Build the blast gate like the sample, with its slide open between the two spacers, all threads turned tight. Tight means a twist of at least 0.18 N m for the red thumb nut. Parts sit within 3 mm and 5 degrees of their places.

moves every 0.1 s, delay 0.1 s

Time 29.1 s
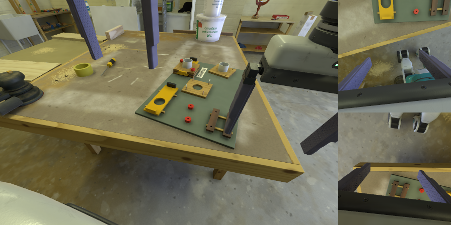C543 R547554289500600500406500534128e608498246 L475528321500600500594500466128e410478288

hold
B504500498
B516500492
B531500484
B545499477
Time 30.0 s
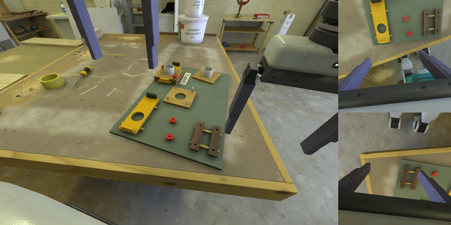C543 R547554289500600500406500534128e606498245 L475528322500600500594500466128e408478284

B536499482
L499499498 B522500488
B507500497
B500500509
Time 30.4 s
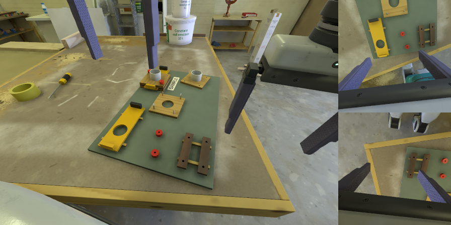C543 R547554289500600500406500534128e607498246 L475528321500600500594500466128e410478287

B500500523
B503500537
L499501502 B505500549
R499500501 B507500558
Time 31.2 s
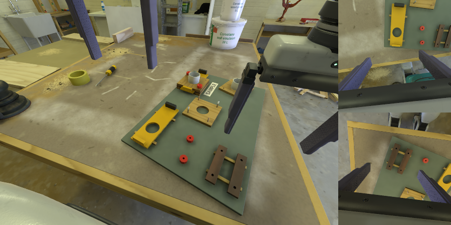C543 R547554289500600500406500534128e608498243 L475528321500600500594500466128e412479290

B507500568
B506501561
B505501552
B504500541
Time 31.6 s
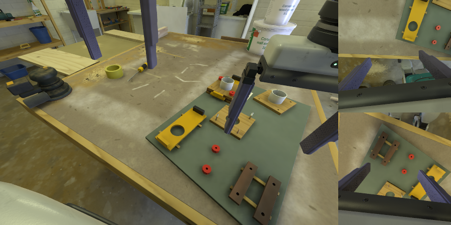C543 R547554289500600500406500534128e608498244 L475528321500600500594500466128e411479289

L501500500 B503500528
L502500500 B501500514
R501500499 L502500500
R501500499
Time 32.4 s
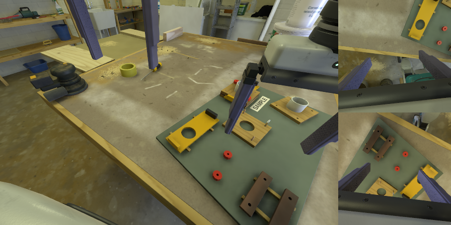C543 R547554289500600500406500534128e608498246 L475528321500600500594500466128e410478288

R501501499500501500460
R507509493497505503460
R513519485494510506460
R520528477492515508500
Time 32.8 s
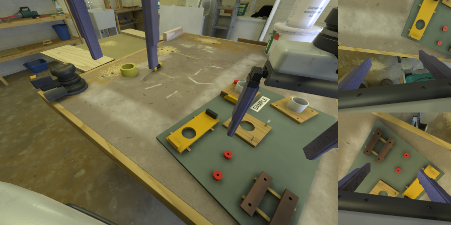C543 R549557287497600497408498539124e610499245 L475528322500600500594500466128e410478288

R525533471489518509460
R527536469487519510460
R527536470486519509472e526530463
R525533472486517508500e519526466
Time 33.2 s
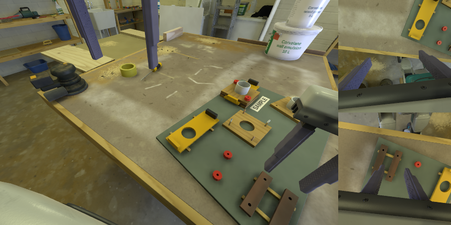C543 R558569276483597486420494560052e623512233 L475528321500600500594500466128e410479288

R521529476488514506500e513520471
R513523485492509503500e507515484
R506517493496504501500e503509494
R502510499
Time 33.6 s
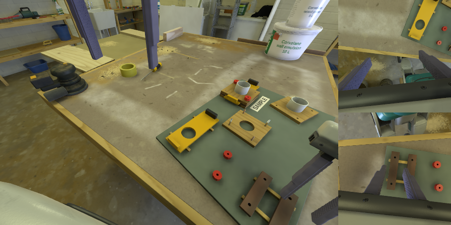C543 R567582266469592474435499576045e629521221 L475528322500600500594500466128e410479288

hold
hold
R500499500
hold
hold
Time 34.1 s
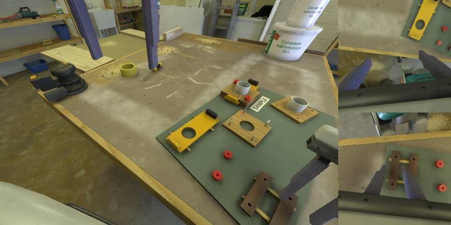C543 R567585266469591474436500576045e629522220 L475528321500600500594500466128e410478288

R499508500
R498516500
R499518499
R499517499
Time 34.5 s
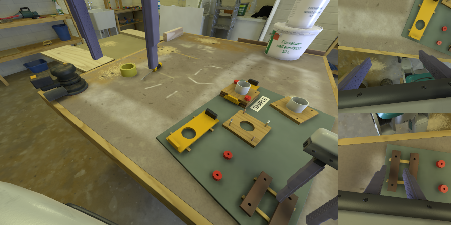C543 R567587266469591474436500576045e629524221 L475528322500600500594500466128e410478288

R500516500
R500514500
R500508500
hold
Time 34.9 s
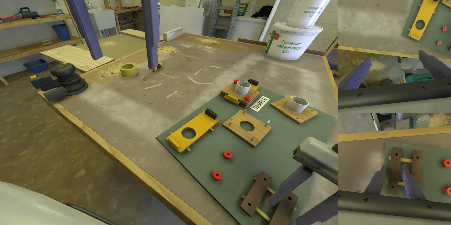C543 R567594266469591474436500576045e630526221 L475528321500600500594500466128e410478288

R500500500
hold
R500500500500499500460
R500500500500499500460
R500500500500500500460
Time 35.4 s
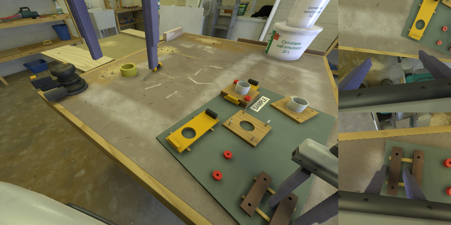C543 R567596265469591474435500576045e630526221 L475528321500600500594500466128e410478288

hold
hold
R500500500500500500471
R500498501
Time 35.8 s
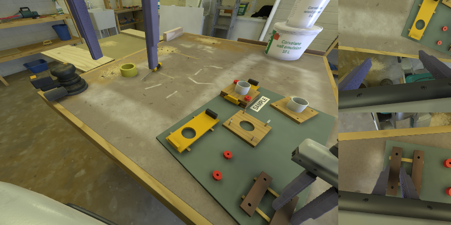C543 R567596265469591474435500576027e630526221 L475528321500600500594500466128e410478288

R500489500
R500479501
R499471504500503500500
R499468511500509500500e497486501
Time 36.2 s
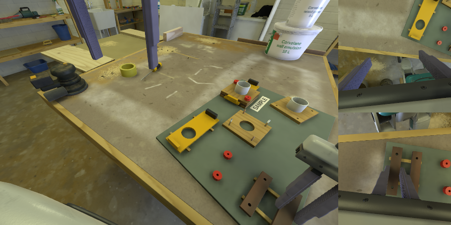C543 R567591266469591474435500576027e630525221 L475528321500600500594500466128e410478288

R497478529500522500500
R496492547500535500500
R496499556500542500500
R497500558500543500500e496494511
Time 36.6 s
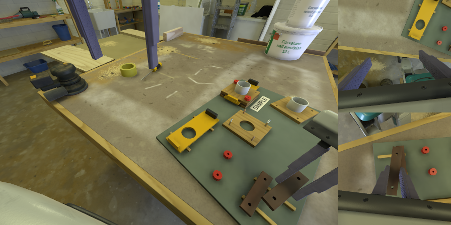C543 R566582278463591484462500593027e628521223 L475528321500600500594500466128e410478288

R497500558501543500500e494490513
R498500558501544500500
R499500558501544500500
R500500556501543500500
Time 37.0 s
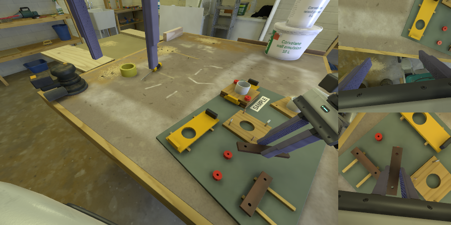C543 R565581303461591510526501597027e626518230 L475528321500600500594500466128e410478288

R500500550501538500500
R500501541501531500500
R501505525501519499500
R501510510501508499500
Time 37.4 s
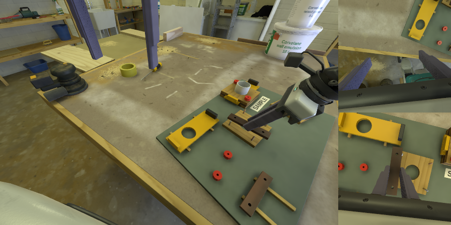C543 R565582322471592527570501571027e620513239 L475528321500600500594500466128e410478288

R500508503501503500500
hold
hold
R501502499500499500500e500498499
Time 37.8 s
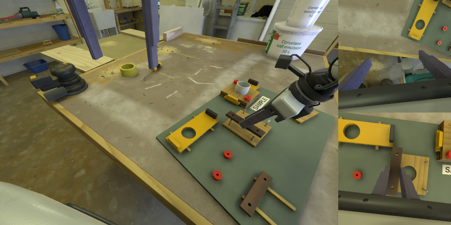C543 R565584327475591532579500561027e619513241 L475528321500600500594500466128e410478288

R501505498
R500507498
R500508499
R500509500
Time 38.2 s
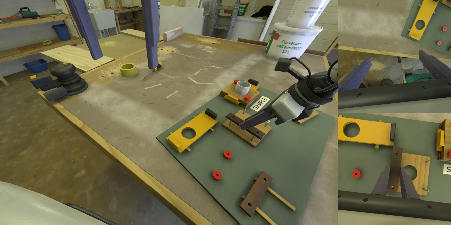C543 R565586326475591532578500562027e619513241 L475528322500600500594500466128e410478288

R500510500
R500512500
R500513500
R500512500
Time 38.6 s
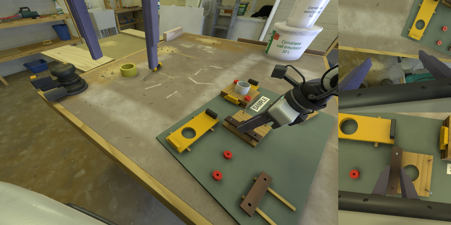C543 R565590326475591532578500562027e620515241 L475528321500600500594500466128e410478288

R500511500
R500507500
hold
hold
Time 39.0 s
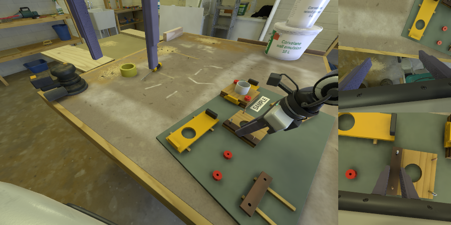C543 R565595326475591532578500562027e620517242 L475528321500600500594500466128e410478288

R500500500500500500518
hold
hold
hold
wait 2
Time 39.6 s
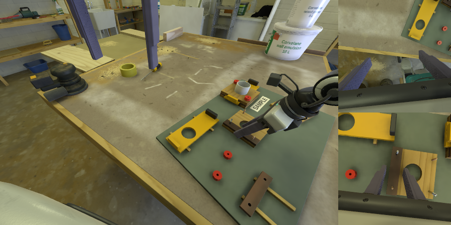C543 R565595326475591532578500562045e620517242 L475528321500600500594500466128e410478288

R500492500
R500479500
R499472495500495498500
R498474485500487495500
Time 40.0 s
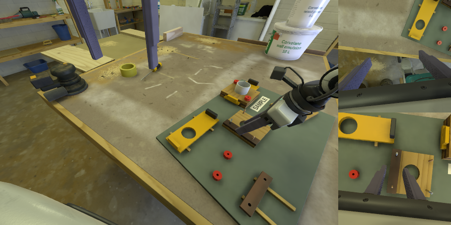C543 R565589326475591532578500563045e620516241 L475528321500600500594500466128e410478288

R495482474499478492500e500489493
R494492466498469490500e500492494
R494498461498464489500e502497494
R494500460498463491500e502499495
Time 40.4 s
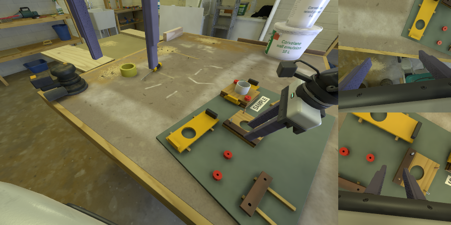C543 R563583314477595521548492587045e620511238 L475528322500600500594500466128e410478288

R494500460497462492500
R493499460496462493500
R493499460496462495500
R494499459496462497500
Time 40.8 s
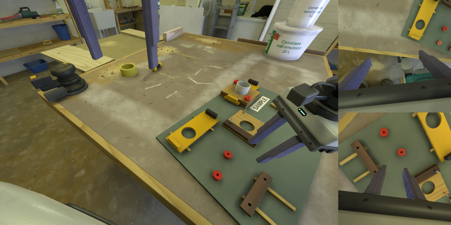C543 R560582296481598505492493599045e621511236 L475528321500600500594500466128e410478288

R494499461496463499500e501501498
R494499464495465500500e501500499
R495502472496473501500e500502501
R497508484497484501500
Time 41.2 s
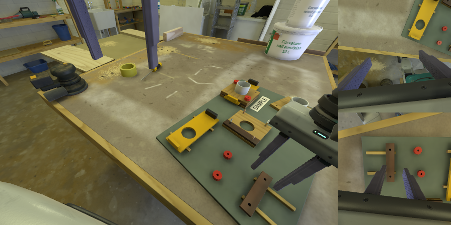C543 R558582282483598491447498584045e622512235 L475528321500600500594500466128e410478288

R499510493499493500500
hold
hold
hold
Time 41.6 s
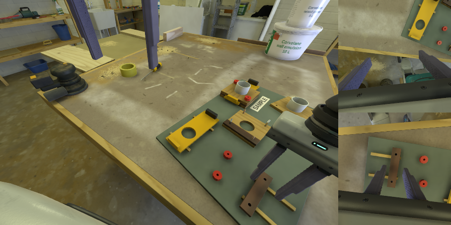C543 R557585277485598487434500575045e622513235 L475528321500600500594500466128e410478288

R501508500499501500500
R501517499
R500519499
R500517500
